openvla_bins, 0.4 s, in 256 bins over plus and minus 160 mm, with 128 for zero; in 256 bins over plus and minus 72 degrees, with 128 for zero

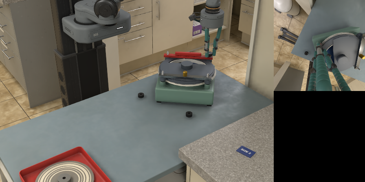R 330 -176 1855, 3 85 53, 33 49 -81, 25. Base. Camera 993, -3 -85 -53

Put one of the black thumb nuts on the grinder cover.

128 128 128 130 205 177 42 128 128 128
